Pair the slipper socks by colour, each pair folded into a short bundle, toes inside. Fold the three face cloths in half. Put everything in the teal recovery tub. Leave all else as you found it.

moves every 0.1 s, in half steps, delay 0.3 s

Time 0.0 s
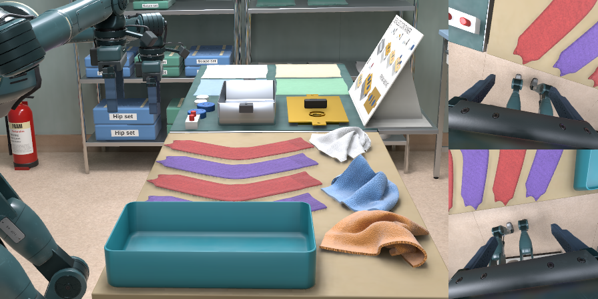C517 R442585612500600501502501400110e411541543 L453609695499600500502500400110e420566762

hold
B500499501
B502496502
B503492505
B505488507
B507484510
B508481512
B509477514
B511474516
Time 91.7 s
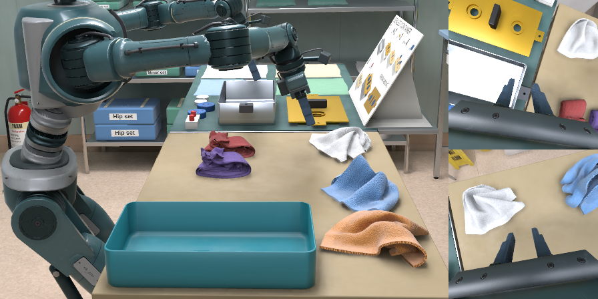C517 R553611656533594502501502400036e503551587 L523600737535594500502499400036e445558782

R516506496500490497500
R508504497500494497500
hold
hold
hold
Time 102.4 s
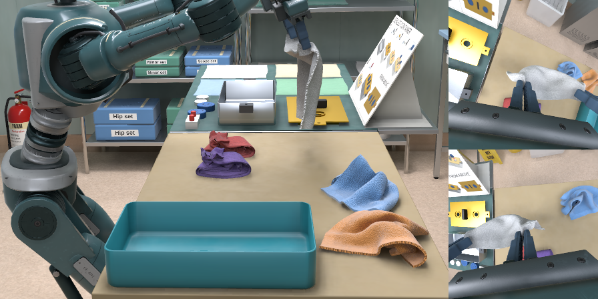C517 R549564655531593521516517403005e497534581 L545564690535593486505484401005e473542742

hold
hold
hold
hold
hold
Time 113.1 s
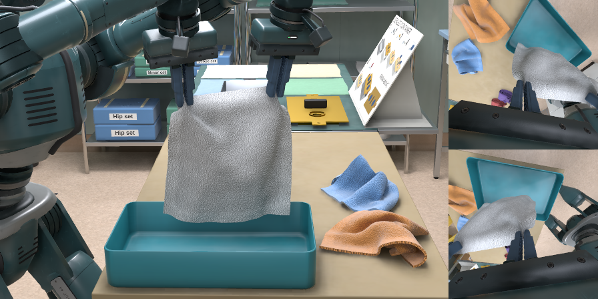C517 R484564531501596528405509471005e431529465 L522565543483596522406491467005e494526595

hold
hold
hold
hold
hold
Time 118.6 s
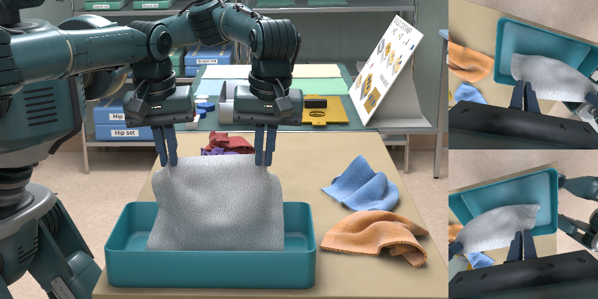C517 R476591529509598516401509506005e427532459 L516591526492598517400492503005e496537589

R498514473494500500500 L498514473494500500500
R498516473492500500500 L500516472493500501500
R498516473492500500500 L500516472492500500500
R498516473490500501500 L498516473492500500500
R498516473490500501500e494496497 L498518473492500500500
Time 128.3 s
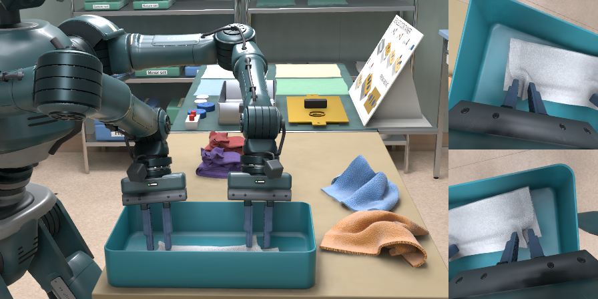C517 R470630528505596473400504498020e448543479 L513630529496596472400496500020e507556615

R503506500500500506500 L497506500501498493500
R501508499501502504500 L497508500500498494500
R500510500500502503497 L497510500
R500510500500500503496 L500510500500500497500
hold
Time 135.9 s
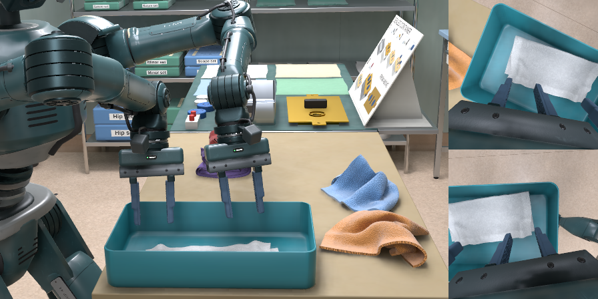C517 R468617530502596473401498485049e446537478 L509616534511596474402506482043e506544620

R509474506499474499500 L524476544497476506500
R507478504499472496500 L522484544499474504497
R507482504499470496503 L523492542499472501500
R509482506499470496500 L524496541496470499500
R507484507497468494500 L526500542497468497500e490492533
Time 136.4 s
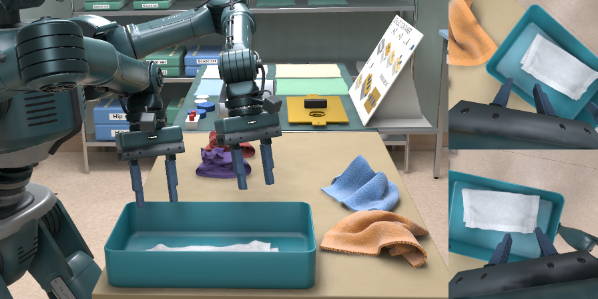C517 R470609531511596473408499461049e444533478 L515608545512596474408501461040e504539632

R509486506499468493500 L527502544499466496500
R507486504499468493500e489486494 L527502544499466496500
R507486504497468494500 L527502546497468497500
R507488507497468494500 L529502548497468497500
R507488507499468493500 L530504549497466494497
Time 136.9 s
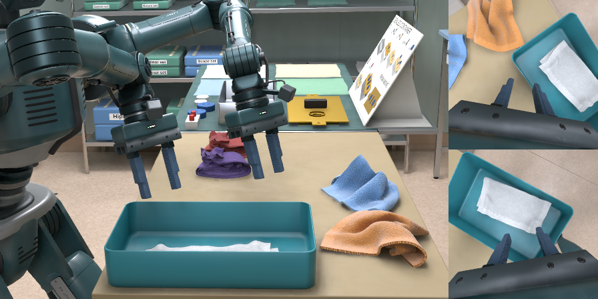C517 R472605533523595477423504436052e442530476 L521607557522595477424502435040e502538642

R509488506499468493500 L530504546499466496500
R507488507497466494503 L530504546497466497500
R507488507499466493500 L531504548497466497500e489500526
R507488507499468493500 L531504548499466496500
R506488506499468493500 L531504545499468496500
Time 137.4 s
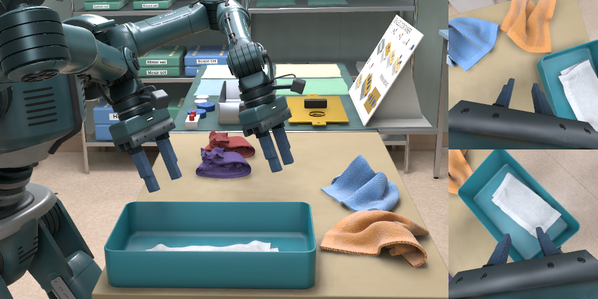C517 R474602534535592484446506416052e439528473 L529608570531593483447502415037e499539651

R507490507497468494500 L531506545497468494500
R507490507497468494500 L530508544497466494500
R507490507499468493503 L529508539497466497500
R504492507499466493500 L531508537497468497500
R504494507497466494500 L531510534499472496500e499500501
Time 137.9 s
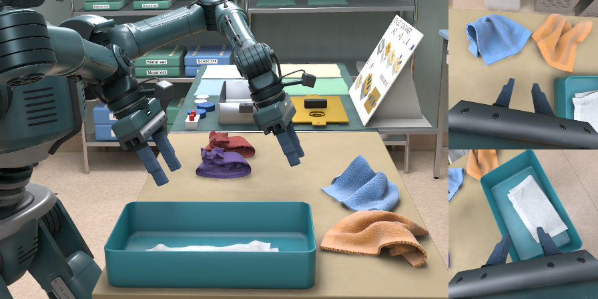C517 R476598536544590495475507403055e435528469 L537609582539592491476501403037e497541657

R507494507497468494500e483500483 L530516532500474497500
R507492507499468493500 L528520531500476497500
R504494507499468493500 L530530529501478496500
R504496507497468494500 L530536529503478497500
R506496506497468494500 L531540528501478499500
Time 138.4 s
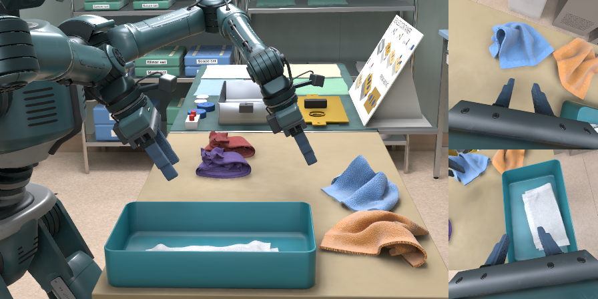C517 R477596538550587508506506400058e431529464 L545612592543590501503500400037e496542659

R506496506499468493500 L530544527500478497500
R503496506500470494500 L527544524500480497500
R503498506499474496500 L524538518500482497500
R503498506499478496500 L521532515500486497500
R501500504499482496503 L518528513500488497500
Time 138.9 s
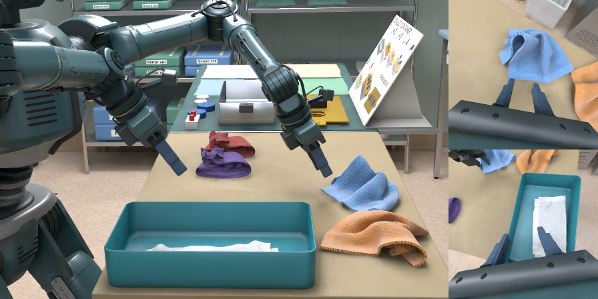C517 R478595540551583522536503407058e427532459 L553623599544589511524501403037e498546657

R501500501500486497500 L513522510499490499500
R500500500499490499500 L509514506500492500500
L504508501
hold
hold
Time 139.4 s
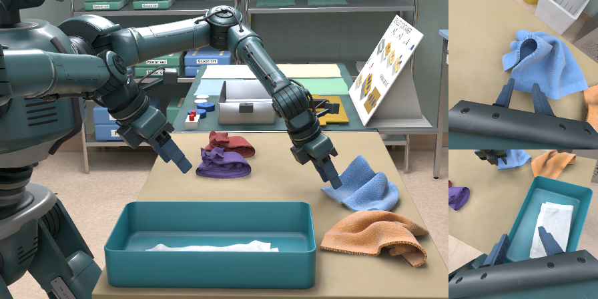C517 R479595541549582530551501414061e424534457 L558630603543589517535500406037e500550654

hold
L501504501
L503510503
L504516501
L504518501
L503516503
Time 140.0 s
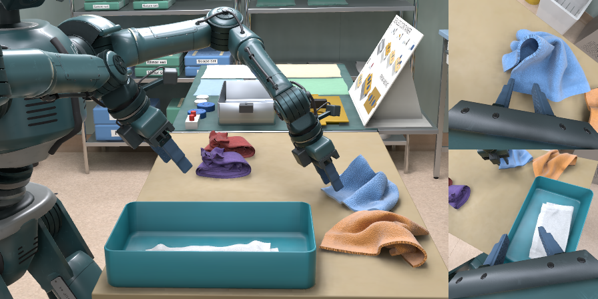C517 R479594541549582530552500415061e424534456 L559632603543589517536501407037e501551653

L501512501500500500497
L500510500500500500496
L500510500500500500509
hold
hold
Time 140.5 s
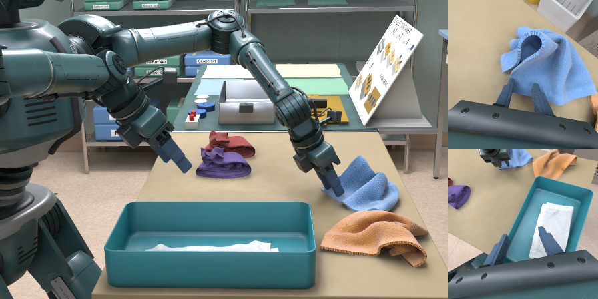C517 R479594541549582530552500415061e424534456 L560635603544588517536500407033e501553652

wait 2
L499508501499500501496
L500508500
hold
L500508500501500501500
L500508500501500501497
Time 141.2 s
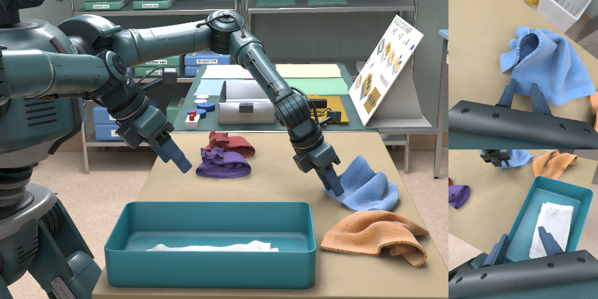C517 R479594541549582530552500415061e424534456 L560635603544588517536500407031e501553652

hold
hold
L500510500
L500510500500500500496
L500508500
L500508500500500503500
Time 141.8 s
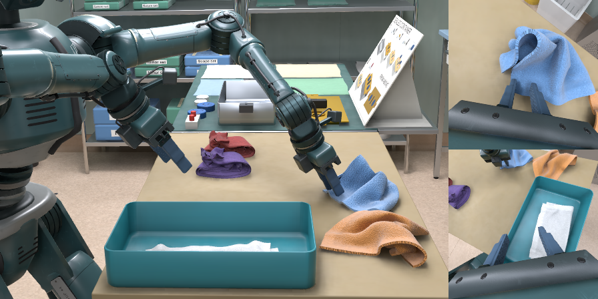C517 R479594541549582530552500415061e424534456 L560635603544588517536500407028e501553652

L500510500
L500510500501500501497
hold
L500508500
hold
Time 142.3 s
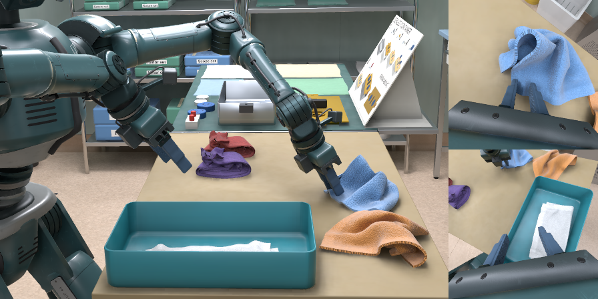C517 R479594541549582530552500415061e424534456 L560635603544588517536500407021e501553652

L500510500499500501500
hold
L499508501
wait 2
L499510501
hold
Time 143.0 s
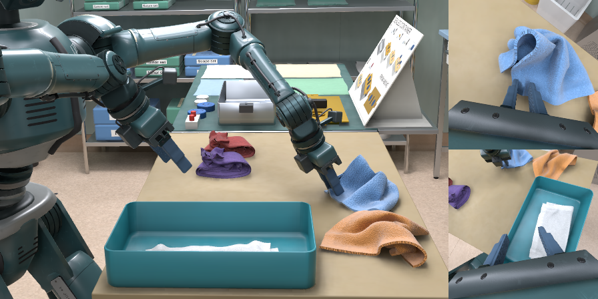C517 R479594541549582530552500415061e424534456 L560635603544588517536500407021e502553652

hold
hold
hold
hold
hold
hold
hold
L499508501
hold
L499510501
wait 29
L500508500501500501496
hold
L499510499
hold
L500510500499500501497
hold
hold
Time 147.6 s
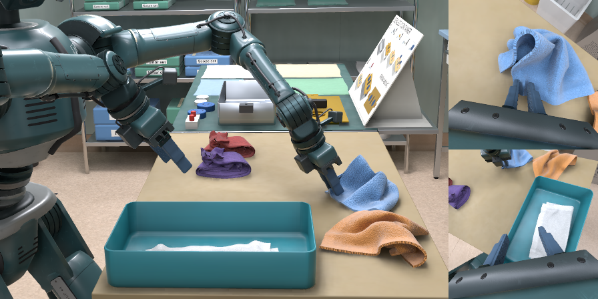C517 R479594541549582530552500415061e424534456 L560635602544588517536500407017e502553651

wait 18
L499508499
hold
L500510500
hold
hold
hold
hold
hold
hold
L499508501
hold
hold
hold
L500510500
hold
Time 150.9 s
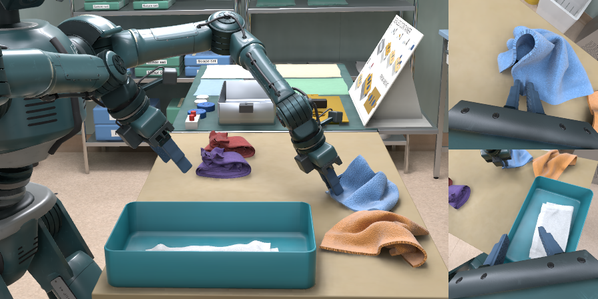C517 R479594541549582530552500415061e424534456 L560635602544588517536500407014e502553651

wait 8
L499508501
hold
hold
hold
L500510500
hold
L499510499501500501493
L500510497501500501493
hold
hold
hold
hold
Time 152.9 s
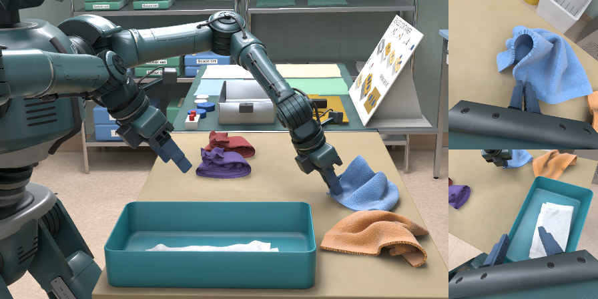C517 R479594541549582530552500415061e424534456 L560635602544588517536500407006e502553651

hold
L500508500
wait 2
L499496501
L496490501499502501500
L493478501497504503500
L490464501499504504495
L490450501499504504500
L487444501499504504500
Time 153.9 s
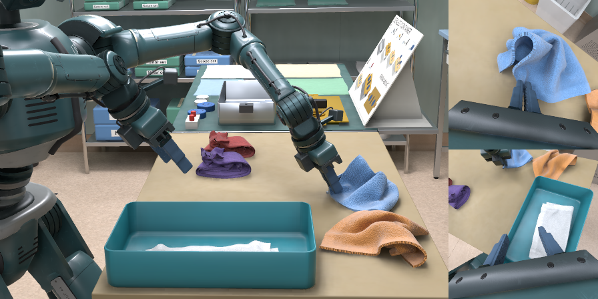C517 R479595541549582530552500415061e424534456 L560633602543589516535500406005e502553651

L484442502499506504500
L482442502499508507500e486476520
L482442502499510507500e486474517
L479442502500512508500
L479442502500512508500
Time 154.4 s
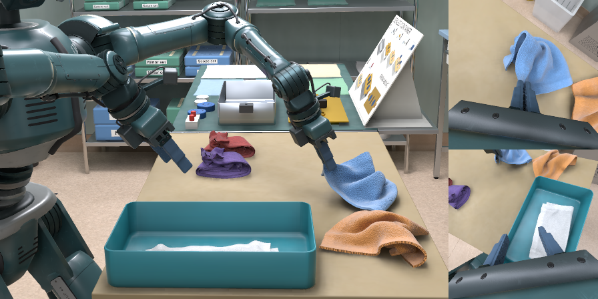C517 R479594541549582530552500415061e424534456 L556619602540591513531500405004e498549657

L476444502499510510500
L475444500497510509500
L473444502499510507500
L473444502500512508500
L472444500499512510500e487480510
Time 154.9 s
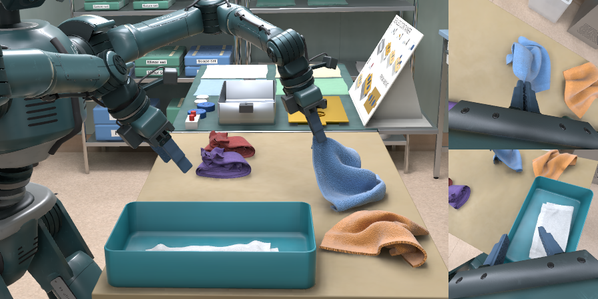C517 R479594541549582530552500415061e424534456 L550604602534594508521500402004e494543662

L472446500499512510500
L470446499500510508500
L470448499500512508500
L469448497500514508500
L466450497500514511500
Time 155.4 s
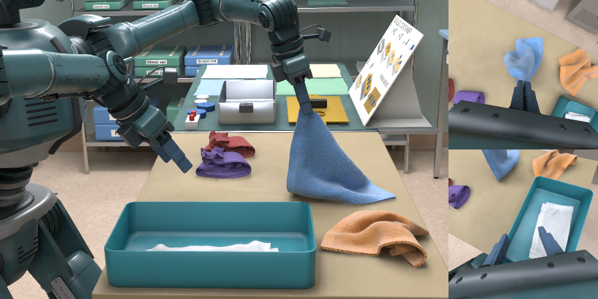C517 R479594541549582530552500415061e424534456 L543589603528596503511500401004e491539666

L465450499500514511500
L463450497501516510500
L463450497501516510500e492480500
L462450496501516510500e491476497
L459452496501516510500
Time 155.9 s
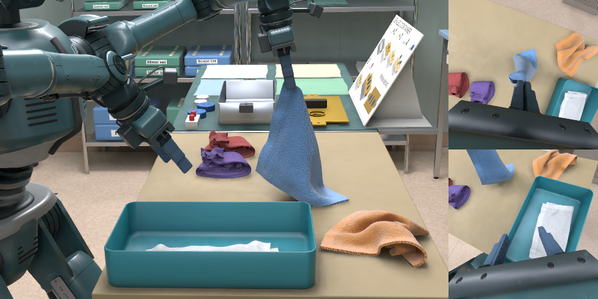C517 R479595541549582530552500415061e424534456 L534575602519598500499500400004e489535667

L458452495501516510500
L459454496500514511500
L462460496500512508500
L469468497501512507500
L476476499500510506500
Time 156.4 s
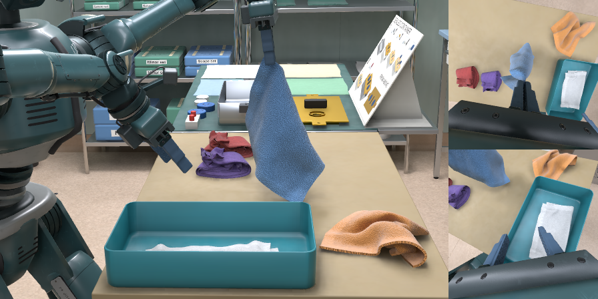C517 R479594541549582530552500415061e424534456 L524563601511599499486501401004e487530666

L483484497500506506500
hold
L499496499
hold
L500500500
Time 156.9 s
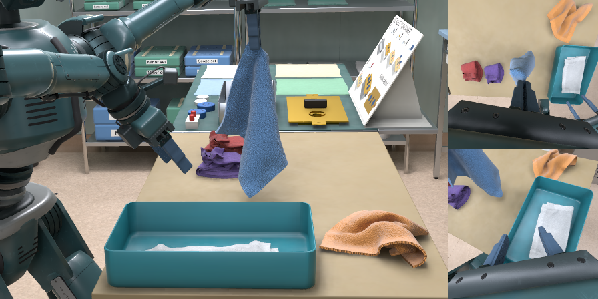C517 R479594541549582530552500415061e424534456 L516554600504600499477500403004e486528665

L500502500500502500500
hold
L500500500
hold
hold
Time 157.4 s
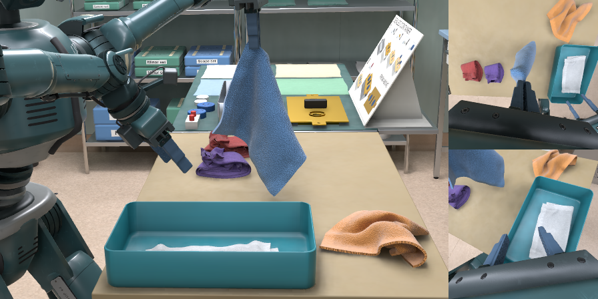C517 R479594541549582530552500415061e424534456 L516554600504600499477500403004e486527665

hold
hold
hold
hold
hold
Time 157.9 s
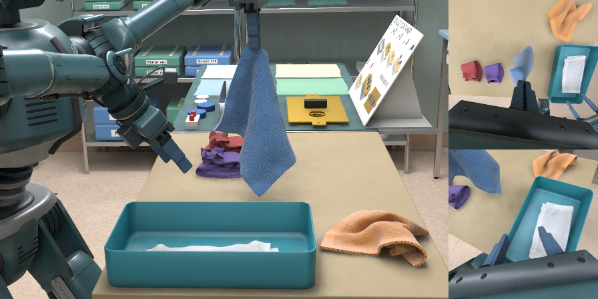C517 R479594541549582530552500415061e424534456 L516554600504600499477500403004e486527665

hold
hold
hold
hold
hold
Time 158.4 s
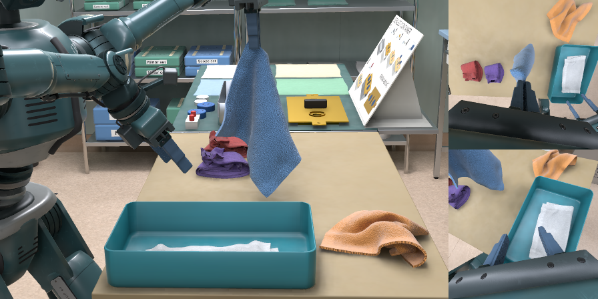C517 R479594541549582530552500415061e424534456 L516554600504600499477500403004e486527665

hold
hold
hold
hold
hold
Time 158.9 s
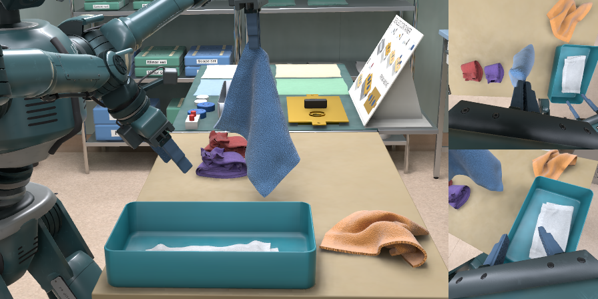C517 R479594541549582530552500415061e424534456 L516554600504600499477500403004e486527665

hold
hold
hold
hold
hold
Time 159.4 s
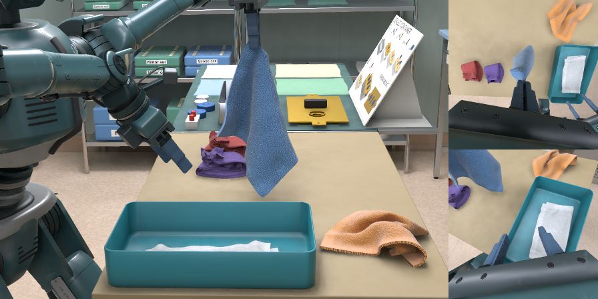C517 R479594541549582530552500415061e424534456 L516554600504600499477500403004e486527665

hold
hold
hold
hold
hold
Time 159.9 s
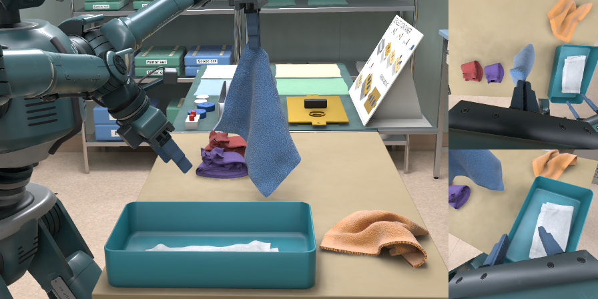C517 R479594541549582530552500415061e424534456 L516554600504600499477500403004e486527665

hold
hold
hold
hold
hold
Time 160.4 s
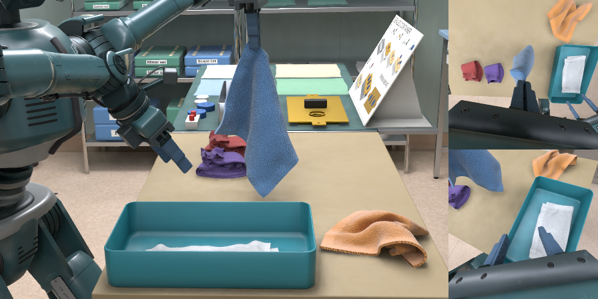C517 R479594541549582530552500415061e424534456 L516554600504600499477500403004e486527665

hold
hold
hold
hold
hold
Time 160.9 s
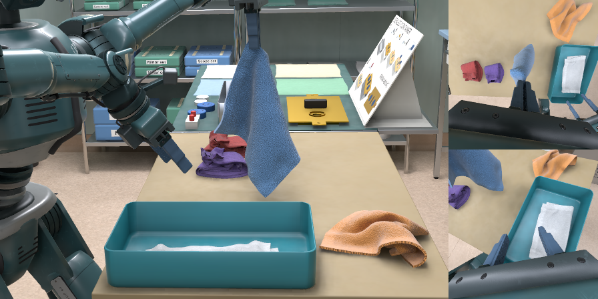C517 R479594541549582530552500415061e424534456 L516554600504600499477500403004e486527665

hold
hold
hold
hold
hold
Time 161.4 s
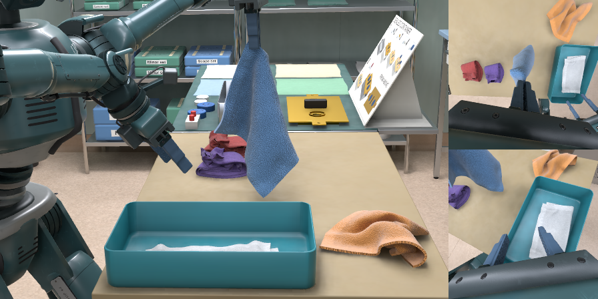C517 R479594541549582530552500415061e424534456 L516554600504600499477500403004e486527665

hold
hold
hold
hold
hold
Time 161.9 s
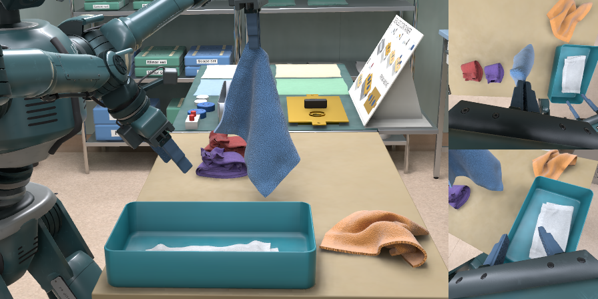C517 R479594541549582530552500415061e424534456 L516554600504600499477500403004e486527665

hold
hold
hold
hold
hold
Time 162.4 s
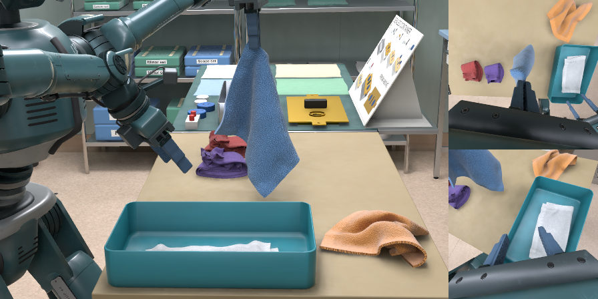C517 R479594541549582530552500415061e424534456 L516554600504600499477500403004e486527665

hold
hold
R500500503
R501496513503500500500
R500492525507500499500
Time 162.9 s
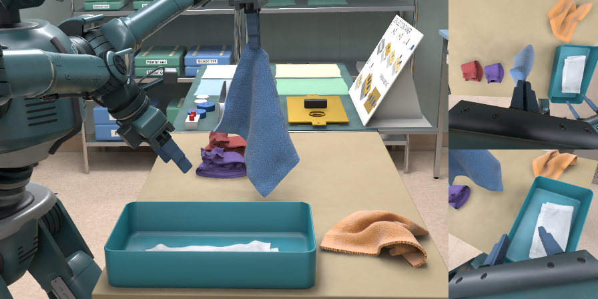C517 R479594541549582530552500415061e424534456 L516554600504600499477500403004e486527665

R502488544511502497500
R502486558516504496503
R503484565518504496500
R503484568518502496500
R506486568518502496500
